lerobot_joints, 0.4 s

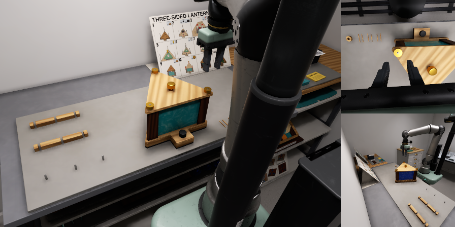R joints 65 -13 37 112 8 79 147, 350 -114 273, 0 0 -100, -5 100 0, 35. Torso joints 462. Base. Camera -210 366 660, 66 -40 -63, -48 -88 6
{"j1.pos": 64.5, "j2.pos": -13.4, "j3.pos": 36.6, "j4.pos": 112.0, "j5.pos": 8.2, "j6.pos": 78.7, "j7.pos": 146.8, "grip.pos": 32, "t1.pos": 462.0, "forward.pos": 0.0, "left.pos": 0.0, "turn_left.pos": 0.0}

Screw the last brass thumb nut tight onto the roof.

{"j1.pos": 64.5, "j2.pos": -13.4, "j3.pos": 36.6, "j4.pos": 111.4, "j5.pos": 8.1, "j6.pos": 79.5, "j7.pos": 146.8, "grip.pos": 32, "t1.pos": 462.0, "forward.pos": 0.0, "left.pos": 0.0, "turn_left.pos": 0.0}
